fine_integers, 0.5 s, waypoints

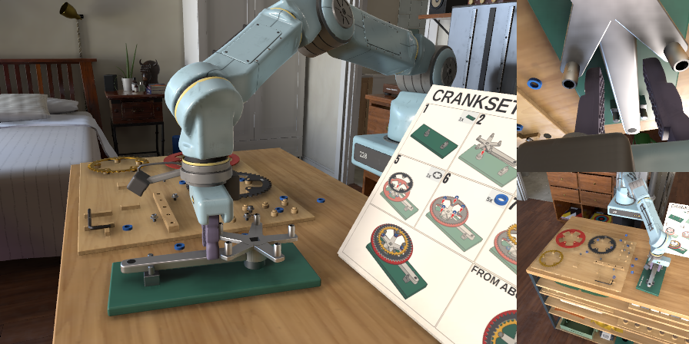R 685 314 887, -1 0 -100, 10 99 0, 31. Base. Camera 822 866 1156, -34 -89 -29, -93 35 1
68514,31404,88732,-1599,-31308,-62,3077,0,0,0

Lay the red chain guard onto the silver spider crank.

68101,26251,91417,-3523,-31170,-65,2777,9,21,-1
